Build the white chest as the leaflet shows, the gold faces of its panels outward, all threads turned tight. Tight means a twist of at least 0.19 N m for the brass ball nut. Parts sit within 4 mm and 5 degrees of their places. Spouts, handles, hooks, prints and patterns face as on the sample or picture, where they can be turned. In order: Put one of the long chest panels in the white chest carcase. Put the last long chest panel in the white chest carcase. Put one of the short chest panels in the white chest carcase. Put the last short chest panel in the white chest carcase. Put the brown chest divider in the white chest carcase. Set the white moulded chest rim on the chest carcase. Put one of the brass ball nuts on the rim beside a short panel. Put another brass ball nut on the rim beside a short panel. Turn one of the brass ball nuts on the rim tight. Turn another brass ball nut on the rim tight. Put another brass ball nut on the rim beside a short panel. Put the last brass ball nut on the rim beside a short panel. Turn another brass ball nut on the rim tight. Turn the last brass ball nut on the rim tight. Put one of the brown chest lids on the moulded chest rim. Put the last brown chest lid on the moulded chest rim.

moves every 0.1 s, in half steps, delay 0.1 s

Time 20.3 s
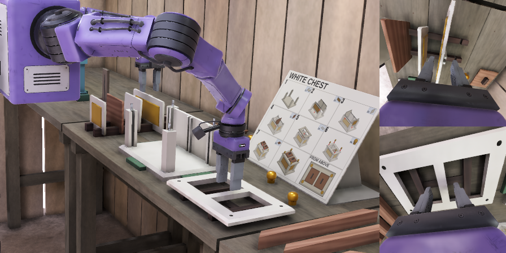C515 R530636623500600500450500587053e493538560 L468615798500600500587500550042e387548781

L503540501
L500528500500500500500
hold
L499506498
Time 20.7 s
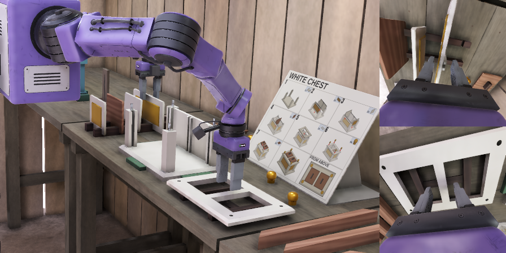C515 R530636623500600500450500587053e493538560 L468622798500600500586500550042e388551780

hold
L500500500500500500466
L500500500
hold
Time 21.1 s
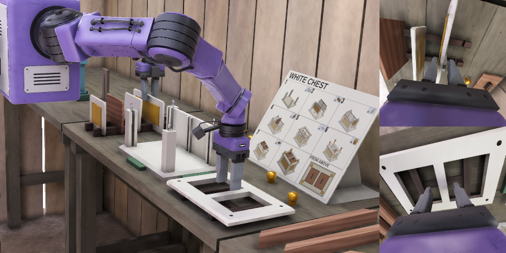C515 R530636623500600500450500587053e493538560 L468622798500600500586500550015e388551780

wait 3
L500484500
L500464500
L500436500
L500412500
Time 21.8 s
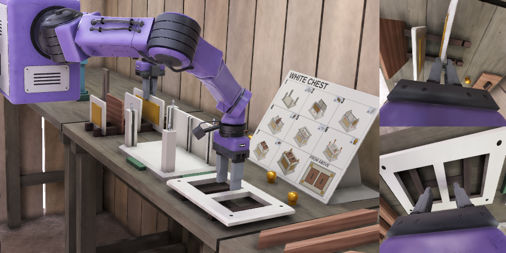C515 R530636623500600500450500587053e493538560 L468620798500600500587500550015e388550780

L500388500e492466502
L500370496e494464501
L501362483
L501364464
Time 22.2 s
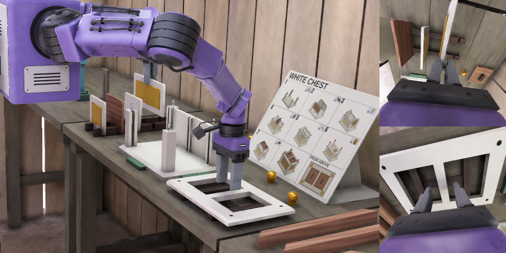C515 R530636623500600500451500587053e493538560 L468605798500600500586500550015e386545781

L504380434
L506402407
L507432381
L507460366e511478495
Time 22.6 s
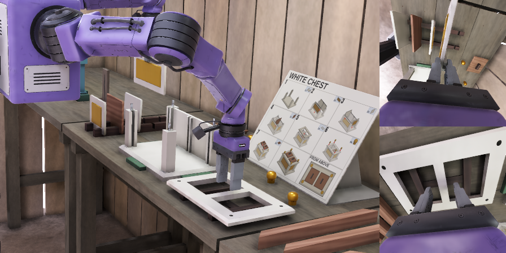C515 R530636623500600500450500587053e493538560 L469585790500600500586500550015e386538781

L508482357e520486495
L509492354e526488493
L508498352e534484491
L508500352e544482487
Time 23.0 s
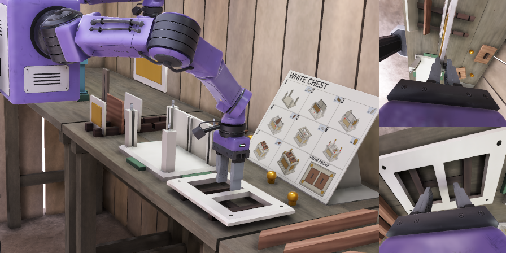C515 R530636623500600500450500587053e493538560 L470580768500600500586500550015e388535780

L508500352e549480484
L508500352e556476480
L509500354e564478475
L509498354e570476469
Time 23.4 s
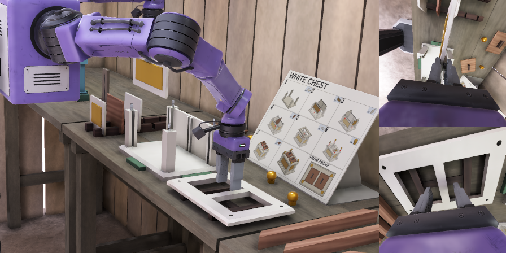C515 R530636623500600500450500587053e493538560 L472580745500600500586500550015e395531778

L509500354e576476463
L509498354e579476456
L509500354
L508500357
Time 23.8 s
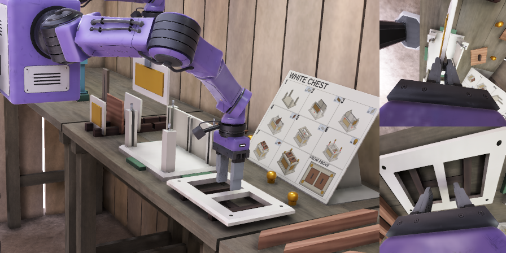C515 R530636623500600500450500587053e493538560 L474580721500600500586500550015e407527772

L508508371e574480441
L505514394e564492447
L502518431
L501514464
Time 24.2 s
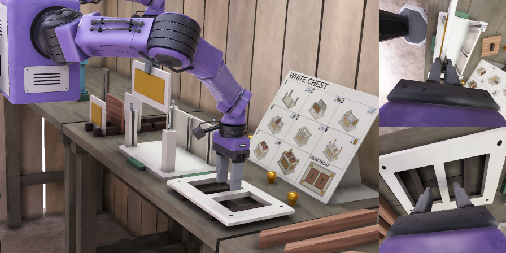C515 R530636622500600500450500587053e493538560 L475581700500600501586500550015e420524763

hold
hold
hold
hold
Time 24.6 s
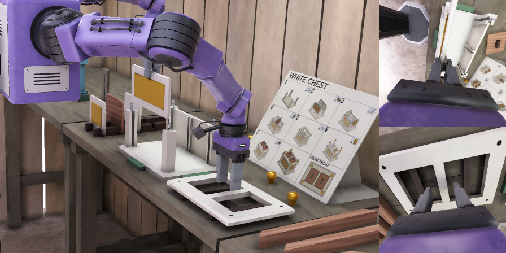C515 R530636623500600500450500587053e493538560 L475583696500600500586500550015e423524760

L501514502
L500528504
L500542504
L499544503500502500500
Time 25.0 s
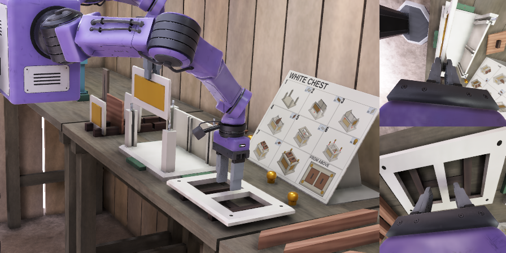C515 R530636622500600500450500587053e493538560 L476584696500600500586500550015e423525761

L500544500e507530503
L499544498
L499556498
L500572500
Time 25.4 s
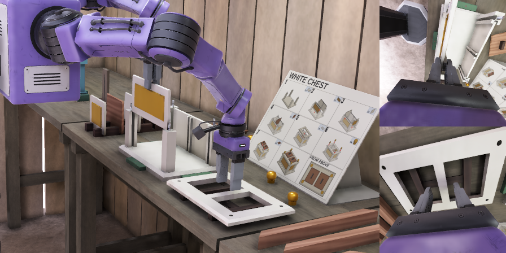C515 R530636623500600500450500587053e493538560 L476592696500600500587500550015e424529761

L498590501e508554505
L498598501e510560501
L500598500e511564498
L500592500
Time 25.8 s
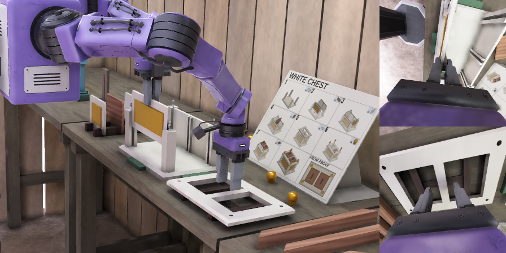C515 R530636623500600500451500587053e493538560 L476605696500600500587500550015e425537761

L499572498
L497550499
hold
L500510500
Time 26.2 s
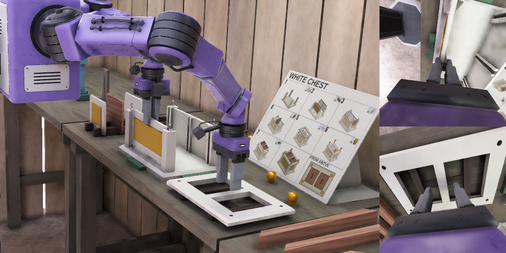C515 R530636623500600500450500587053e493538560 L476618696500600500587500550015e426544761

L500502500
hold
hold
L500502500500500500521
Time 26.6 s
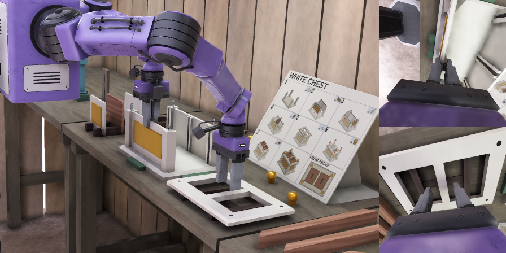C515 R529636623500600500450500587053e493538560 L476619696500600500587500550015e426545761

hold
hold
hold
L500486500
L500462500
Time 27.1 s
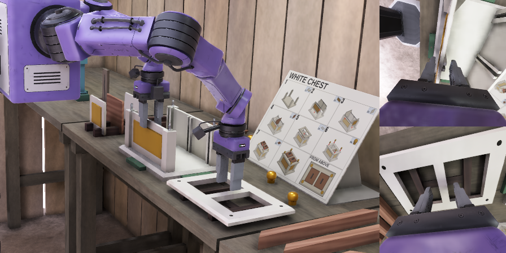C515 R530636623500600500450500587053e493538560 L476619696500600500587500549036e426545761

L496430505e489460509
L491400515e479446515
L477392535e459444530
L462400561e437448543
